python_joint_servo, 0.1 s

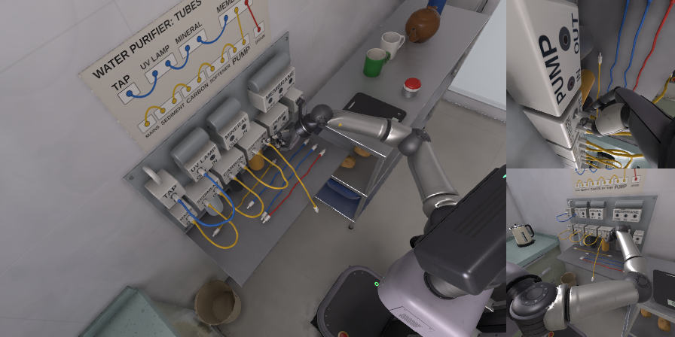R joints 81 54 113 86 103 55 -16, 638 -126 1002, 70 72 1, -8 9 -99, 0, tips 11 33 103, 13 53 105, 6 38 53, -8 36 47. Torso joints 667. Base. Camera 211 270 1786, 43 -31 -85, -75 -65 -15
arm.servo_j([1.420, 0.936, 1.975, 1.501, 1.802, 0.965, -0.272])
arm.gripper.move(0.000)
arm.move_thumb(0.011, 0.033, 0.103)
arm.move_index(0.013, 0.053, 0.105)
arm.move_middle(0.006, 0.038, 0.053)
arm.move_ring(-0.008, 0.036, 0.047)
torso.move(0.667)
base.move(0.000, 0.000, 0.000)

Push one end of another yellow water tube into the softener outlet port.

arm.servo_j([1.427, 0.909, 1.975, 1.457, 1.804, 0.968, -0.292])
arm.move_thumb(0.017, 0.063, 0.087)
arm.move_index(0.020, 0.018, 0.086)
